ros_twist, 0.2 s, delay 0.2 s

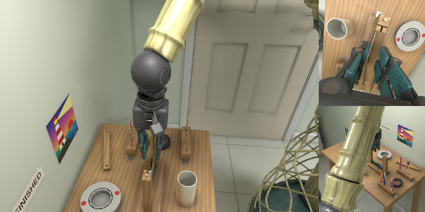R 794 -110 200, 2 2 -100, 89 -47 1, 22. Base. Camera 952 330 691, -30 -74 -60, -93 38 0

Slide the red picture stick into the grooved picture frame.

twist: {linear: {x: -0.153, y: -0.089, z: 0.003}, angular: {x: 0.66, y: -0.32, z: 0.00}}
gripper: {position: 0.036}
cmd_vel: {linear: {x: 0.000, y: 0.000}, angular: {z: 0.00}}
